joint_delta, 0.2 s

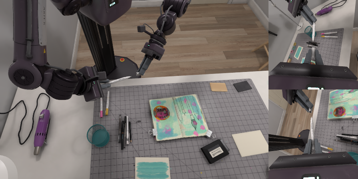R joints 147 15 131 108 71 50 -54, 386 -341 216, 0 62 -78, 82 -45 -36, 10. L joints 96 19 -97 101 -30 4 -138, 451 -201 212, 8 -80 -60, -68 39 -62, 12. Torso joints 634. Camera 656 -494 718, -30 36 -88, 76 65 1

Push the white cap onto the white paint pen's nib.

R501500499501501500498490 L492500500506513485495488
